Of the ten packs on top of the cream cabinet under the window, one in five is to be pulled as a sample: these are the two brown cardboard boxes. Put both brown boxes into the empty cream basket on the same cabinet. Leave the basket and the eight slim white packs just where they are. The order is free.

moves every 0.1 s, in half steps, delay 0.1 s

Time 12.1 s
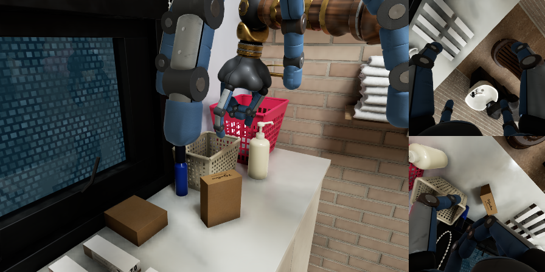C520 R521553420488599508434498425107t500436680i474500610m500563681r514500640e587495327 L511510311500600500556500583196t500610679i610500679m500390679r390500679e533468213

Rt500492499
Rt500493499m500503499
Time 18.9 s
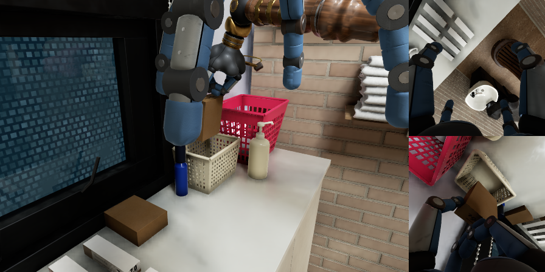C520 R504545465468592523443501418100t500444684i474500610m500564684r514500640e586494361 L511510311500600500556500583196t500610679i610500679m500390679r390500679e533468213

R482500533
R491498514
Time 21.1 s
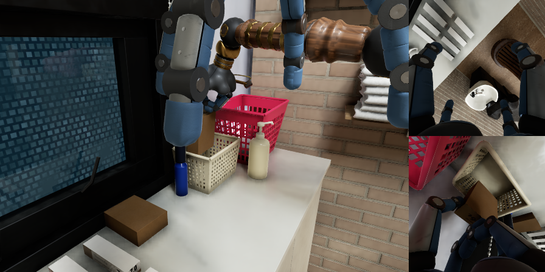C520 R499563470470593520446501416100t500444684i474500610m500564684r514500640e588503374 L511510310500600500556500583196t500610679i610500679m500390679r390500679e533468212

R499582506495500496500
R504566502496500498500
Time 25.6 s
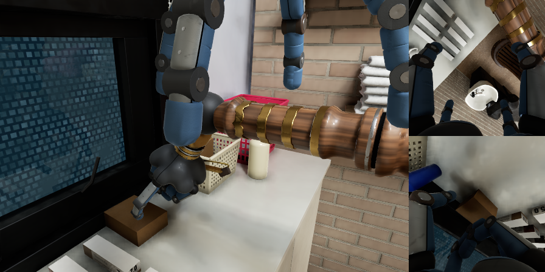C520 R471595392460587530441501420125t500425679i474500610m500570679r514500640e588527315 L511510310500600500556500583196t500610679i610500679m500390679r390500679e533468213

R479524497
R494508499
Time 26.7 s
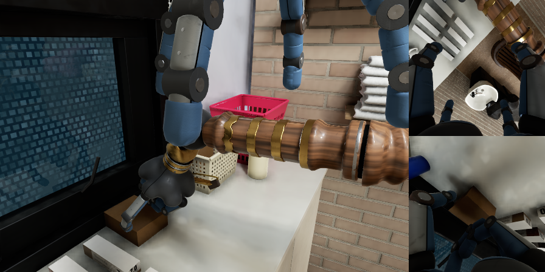C520 R466600391460587529441500419125t500425679i474500610m500570679r514500640e587530321 L511510311500600500556500583196t500610679i610500679m500390679r390500679e533468213

R505496503
hold
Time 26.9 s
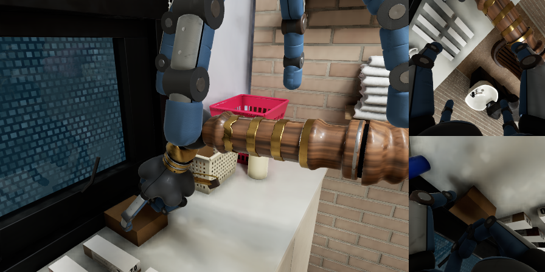C520 R466600391460587530441500419125t500425679i474500610m500570679r514500640e587530321 L511510311500600500556500583196t500610679i610500679m500390679r390500679e533468213

hold
R502506501r504500494
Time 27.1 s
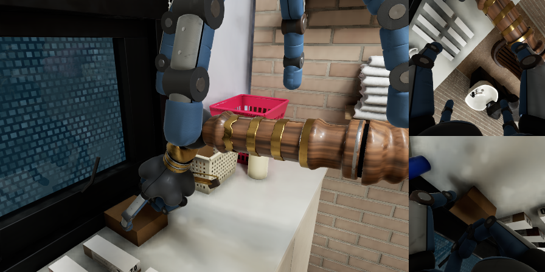C520 R466600391460587530441500419125t500425679i474500610m500570679r514500640e587530321 L511510311500600500556500583196t500610679i610500679m500390679r390500679e533468213

R499516502
R500530504
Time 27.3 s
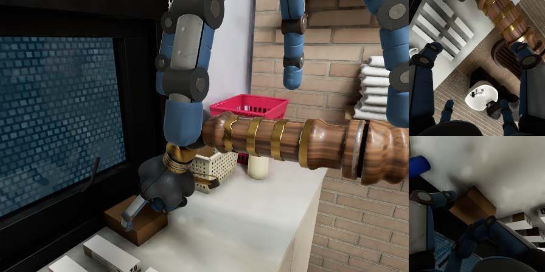C520 R466601391460587529441500419125t500425679i474500610m500570679r514500640e587531321 L511510311500600500556500583196t500610679i610500679m500390679r390500679e533468213

R500540504
R501536503
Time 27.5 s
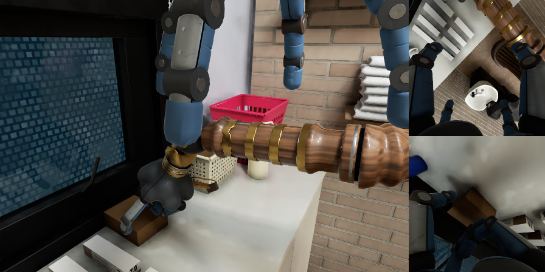C520 R465604392460587530441500419125t500425679i474500610m500570679r514500640e587532323 L511510311500600500556500583196t500610679i610500679m500390679r390500679e533468213

R502524501
R504510500
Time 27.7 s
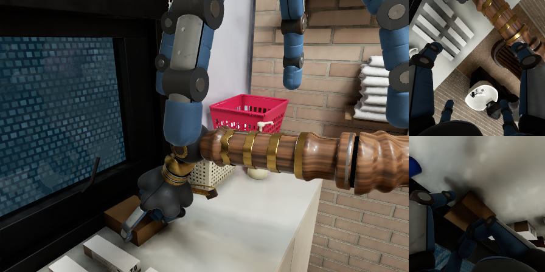C520 R464609392460587530441500419125t500425679i474500610m500570679r515500640e587535325 L511510311500600500556500583196t500610679i610500679m500390679r390500679e533468213

hold
R505496498
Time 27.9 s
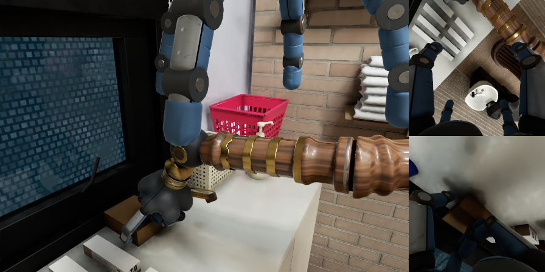C520 R464610392460587530441500419125t500425679i474500610m500570679r515500640e587536325 L511510311500600500556500583196t500610679i610500679m500390679r390500679e533468213

hold
hold
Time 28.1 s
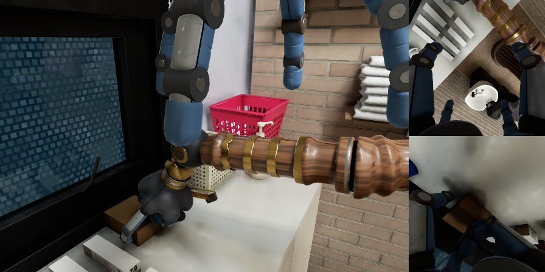C520 R465610392460587530441500419125t500425679i474500610m500570679r515500640e587536325 L511510311500600500556500583196t500610679i610500679m500390679r390500679e533468213

hold
Rt500511500m500496501
Rt500503503m500497502
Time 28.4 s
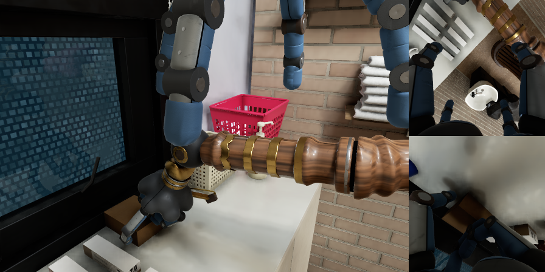C520 R464610392460587530441500419124t500426679i474500610m500569679r515500640e587536325 L511510311500600500556500583196t500610679i610500679m500390679r390500679e533468213

Rt500503503m500497502
Rt500503502m500497501
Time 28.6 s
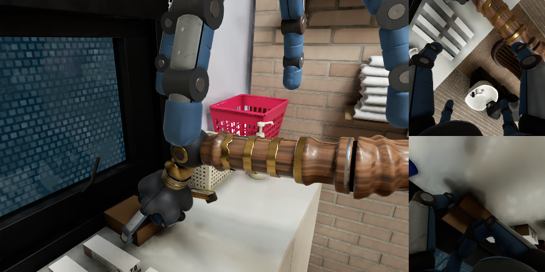C520 R464610392460587530441500419117t500430681i474500610m500567680r515500640e587536325 L511510311500600500556500583196t500610679i610500679m500390679r390500679e533468213

Rt500507501m500497501
Rt500508501m500497501
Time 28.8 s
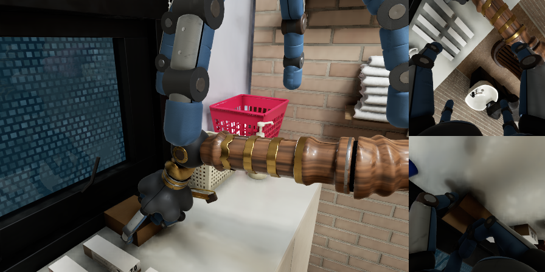C520 R464610392460587530441500419115t500431682i474500610m500566681r515500640e587536325 L511510311500600500556500583196t500610679i610500679m500390679r390500679e533468213

Rt500508501m500497501
Rt500508500m500497501
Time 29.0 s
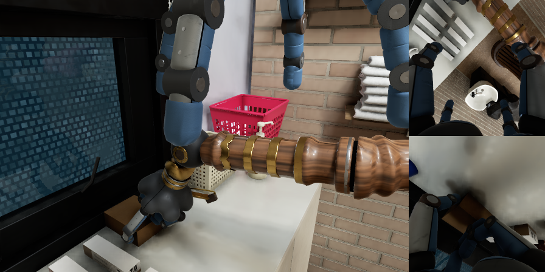C520 R464610392460587530441500419106t500438683i474500610m500564682r515500640e587536325 L511510311500600500556500583196t500610679i610500679m500390679r390500679e533468213

Rt500509500m500496501
Rt500510499
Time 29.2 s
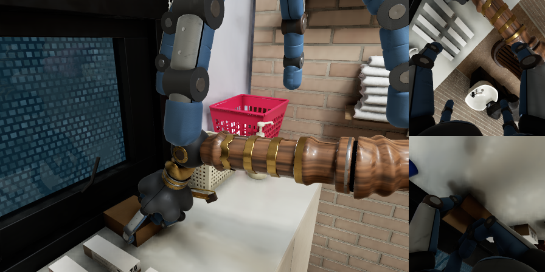C520 R465610392460587530441500419102t500442683i474500610m500563682r515500640e587536325 L511510311500600500556500583196t500610679i610500679m500390679r390500679e533468213

R504498500t500511499
Rt500511498m500494500
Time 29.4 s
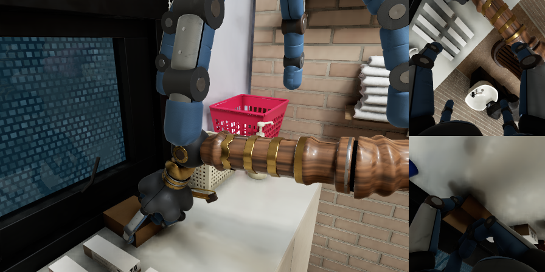C520 R465610392460587529441500419100t500444683i474500610m500564683r515500640e587536325 L511510311500600500556500583196t500610679i610500679m500390679r390500679e533468213

R504496500m501493500
R508488497t500508498m501491500
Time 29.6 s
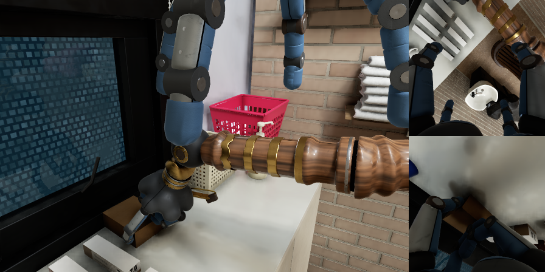C520 R465610392460587529441500419100t500446683i474500610m500565683r515500640e587536325 L511510311500600500556500583196t500610679i610500679m500390679r390500679e533468213

R513474495502500501500
R526450492
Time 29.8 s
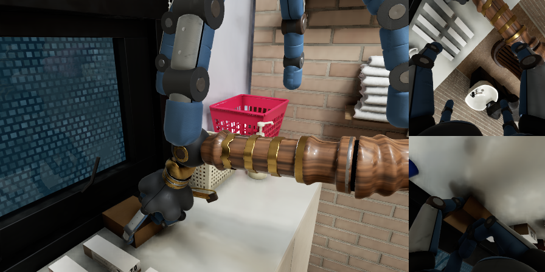C520 R465610392460587529441500419100t500447683i474500610m500567684r515500640e587535324 L511510311500600500556500583196t500610679i610500679m500390679r390500679e533468213

R537430491
R547414494
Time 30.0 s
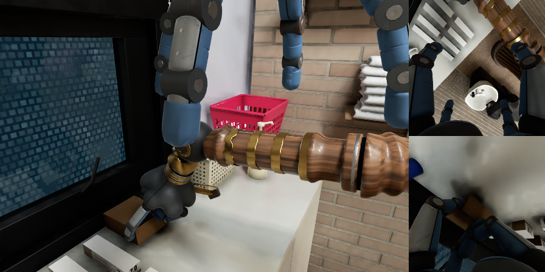C520 R468603391459586530441500419100t500447683i474500610m501567684r515500640e588531316 L511510311500600500556500583196t500610679i610500679m500390679r390500679e533468213

R553408501
R554408508
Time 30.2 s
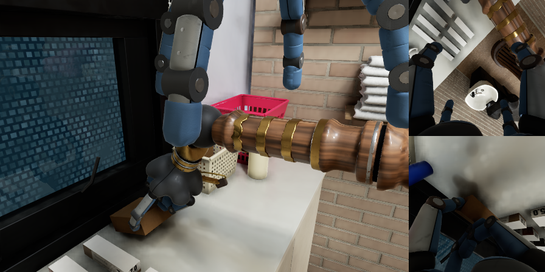C520 R473594390459586530441500419099t500447683i474500610m501567684r515500640e590525309 L511510310500600500556500583196t500610679i610500679m500390679r390500679e533468213

R557412516e504460478
R560414524499500497500e502458486
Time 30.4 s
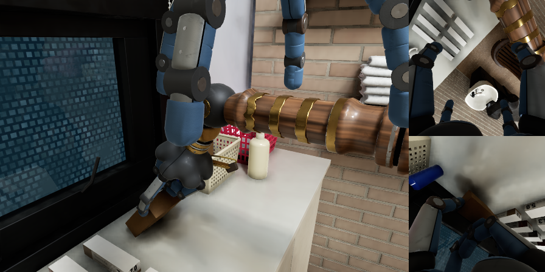C520 R477586390459586530441500419099t500447683i474500610m501567684r515500640e591522307 L511510310500600500556500583196t500610679i610500679m500390679r390500679e533468213

R561416531498500495500e502458496
R562418536e497454507
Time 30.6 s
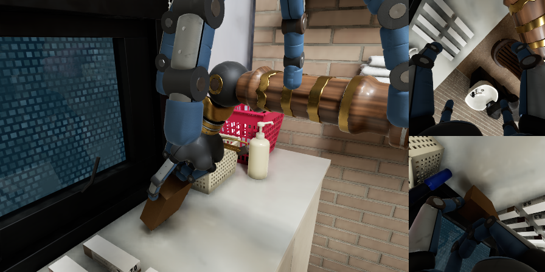C520 R483577393459586529441500419099t500447683i474500610m501567684r515500640e592517303 L511510311500600500556500583196t500610679i610500679m500390679r390500679e533468213

R563422545498500495500
R562428551498498495500
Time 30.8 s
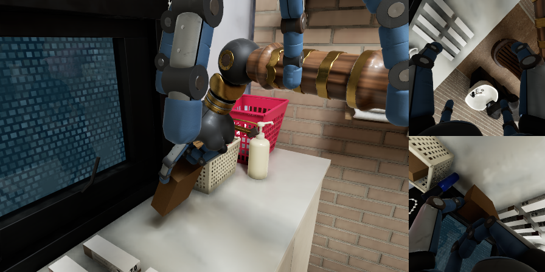C520 R489568397460587529441500419099t500447683i474500610m501567684r515500640e592512303 L511510311500600500556500583196t500610679i610500679m500390679r390500679e533468213

R560430560497498496500
R559438568497498496500
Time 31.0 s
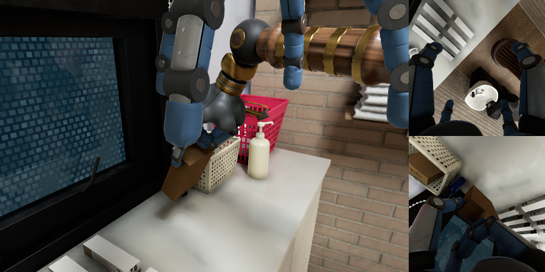C520 R497559404462588527442500418099t500447683i474500610m501567684r515500640e592504305 L511510311500600500556500583196t500610679i610500679m500390679r390500679e533468213

R556444573496498494500
R553450580
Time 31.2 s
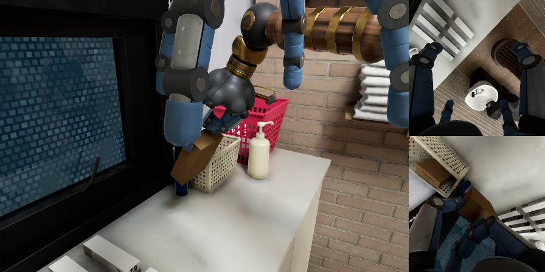C520 R502554409462589526443500418099t500447683i474500610m501567684r515500640e591501307 L511510311500600500556500583196t500610679i610500679m500390679r390500679e533468213

R547458587497500496500
R541466590497498496500
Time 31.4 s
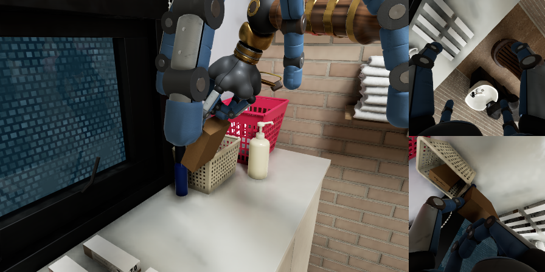C520 R508548420464590525443500418099t500447683i474500610m501567684r515500640e589495317 L511510311500600500556500583196t500610679i610500679m500390679r390500679e533468213

R538474593497498496500
R532484597497500496500
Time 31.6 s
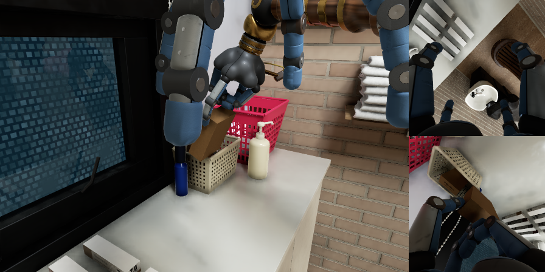C520 R512544430465591524444500417099t500447683i474500610m501567684r515500640e588492326 L511510311500600500556500583196t500610679i610500679m500390679r390500679e533468213

R526490599499500497500
R519498595
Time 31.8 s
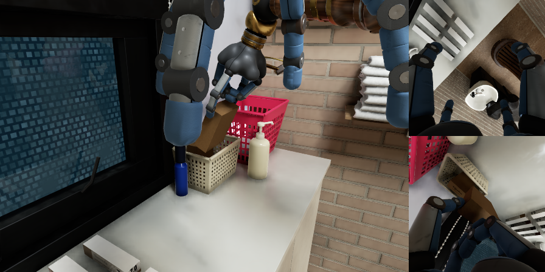C520 R514543438466591523444500417099t500447683i474500610m501567684r515500640e587491331 L511510311500600500556500583196t500610679i610500679m500390679r390500679e533468213

R514502586500498500500
R509504564
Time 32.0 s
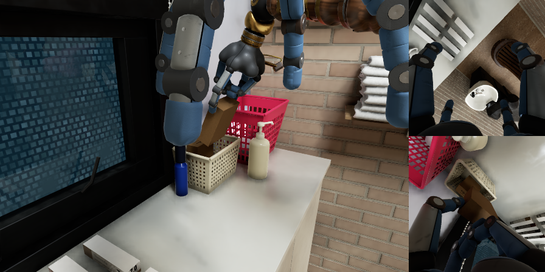C520 R516543452467592522445501417099t500447683i474500610m501567684r515500640e586491345 L511510311500600500556500583196t500610679i610500679m500390679r390500679e533468213

R507502541
R504500520
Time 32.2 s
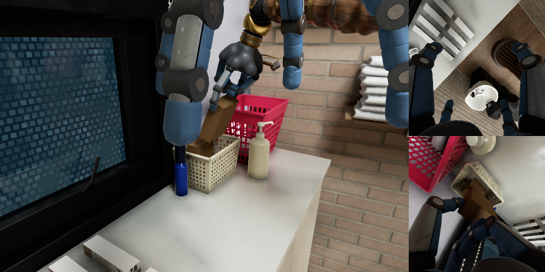C520 R516544457468592522445500416099t500447683i474500610m501567684r515500640e586491348 L511510311500600500556500583196t500610679i610500679m500390679r390500679e533468213

R504498506
hold
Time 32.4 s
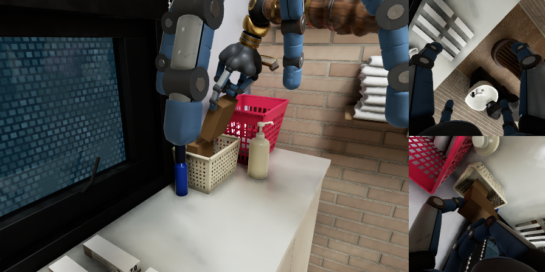C520 R516544460467592522445500416099t500447683i474500610m501567684r515500640e586491351 L511510311500600500556500583196t500610679i610500679m500390679r390500679e533468213

hold
hold
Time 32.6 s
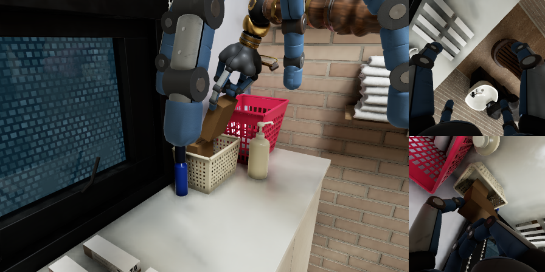C520 R516544460467592522445500416099t500447683i474500610m501567684r515500640e586492351 L511510310500600500556500583196t500610679i610500679m500390679r390500679e533468212

hold
hold
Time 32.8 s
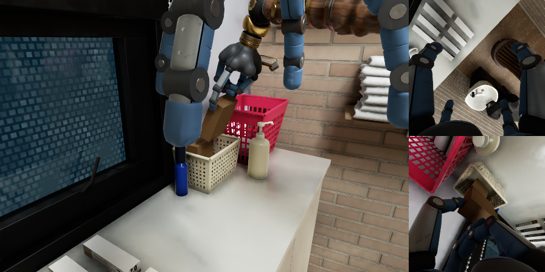C520 R516544460467592522445501416099t500447683i474500610m501567684r515500640e586492351 L511510310500600500556500583196t500610679i610500679m500390679r390500679e533468213

hold
R505498498
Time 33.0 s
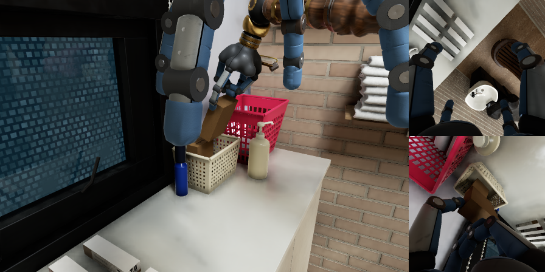C520 R516544460467592522445500416099t500447683i474500610m501567684r515500640e586492351 L511510311500600500556500583196t500610679i610500679m500390679r390500679e533468213

hold
hold
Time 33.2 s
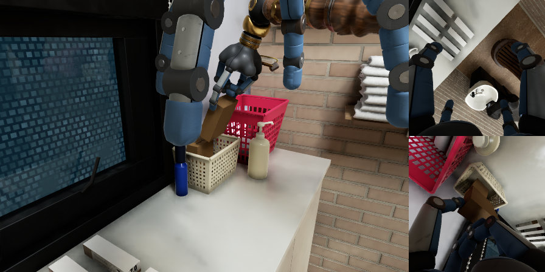C520 R516544460467592522445501416099t500447683i474500610m501567684r515500640e586492351 L511510311500600500556500583196t500610679i610500679m500390679r390500679e533468213

hold
R506510501498502499500
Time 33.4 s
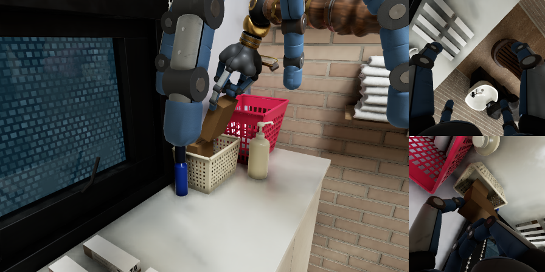C520 R516544460467592522445501416099t500447683i474500610m501567684r515500640e586492351 L511510311500600500556500583196t500610679i610500679m500390679r390500679e533468213

R509524500496502498500
R508544502494504495500
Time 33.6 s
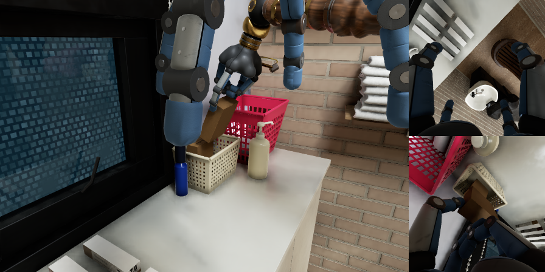C520 R517547460468592521444500417099t500447683i474500610m501567684r515500640e586493351 L511510311500600500556500583196t500610679i610500679m500390679r390500679e533468213

R505560504491504491500
R492576512487502485500
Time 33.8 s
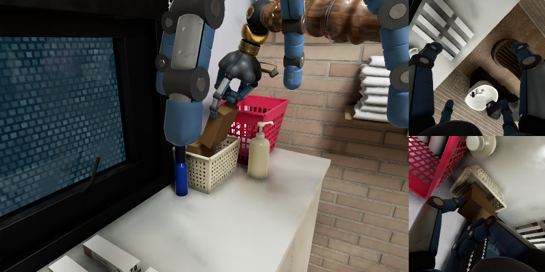C520 R517554460472594519443499418099t500447683i474500610m501567684r515500640e585496354 L511510311500600500556500583196t500610679i610500679m500390679r390500679e533468213

R481584517485500480500
R479582521487500481500
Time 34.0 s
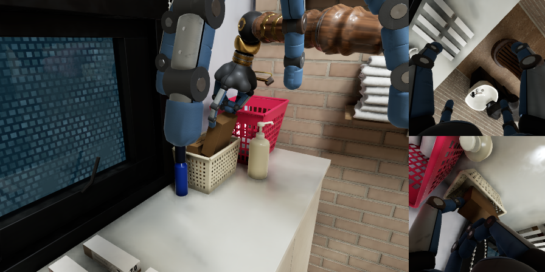C520 R515563461480597514443500418099t500447683i474500610m501567684r515500640e586501364 L511510310500600500556500583196t500610679i610500679m500390679r390500679e533468213

R481576517489500486500
R489564510491500491500
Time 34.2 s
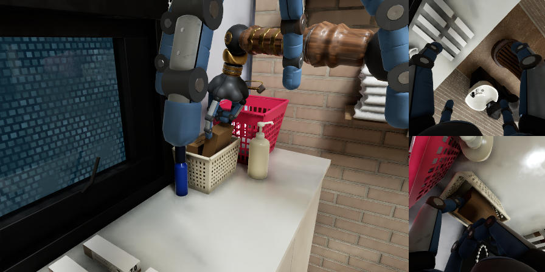C520 R512573464487599510442500418099t500447683i474500610m501567684r515500640e587506374 L511510311500600500556500583196t500610679i610500679m500390679r390500679e533468213

R494552504495500496500
R497540501
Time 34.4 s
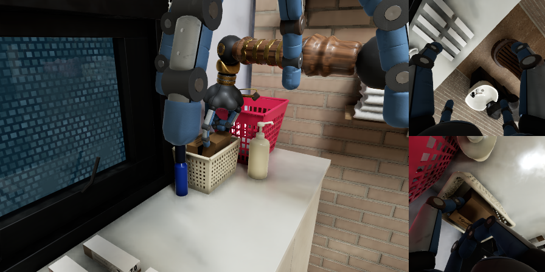C520 R511578464489599508442500418099t500447683i474500610m501567684r515500640e588508378 L511510311500600500556500583196t500610679i610500679m500390679r390500679e533468213

R500532500
R503524499
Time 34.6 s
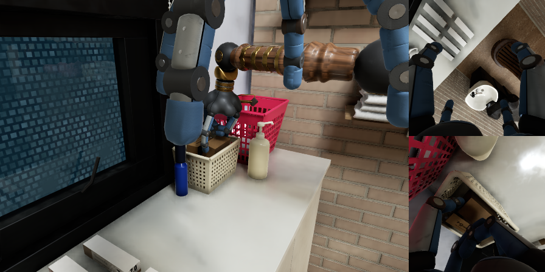C520 R510582464489599508442500418099t500447683i474500610m501567684r515500640e589511380 L511510311500600500556500583196t500610679i610500679m500390679r390500679e533468212

R504514500
R505506503
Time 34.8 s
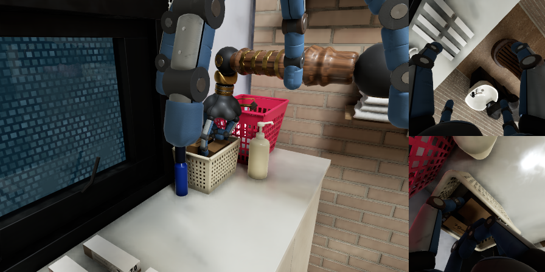C520 R510584464489599508442500418099t500447683i474500610m500566684r515500640e589513380 L511510310500600500556500583196t500610679i610500679m500390679r390500679e533468212

R506504501
hold
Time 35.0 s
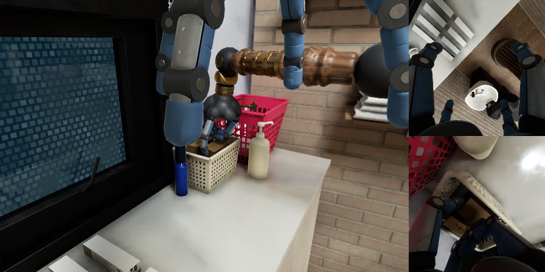C520 R510585464488599508442500418099t500447683i474500610m500566684r515500640e589513381 L511510311500600500556500583196t500610679i610500679m500390679r390500679e533468213

hold
Rt500493499m500508500
Rt500492500
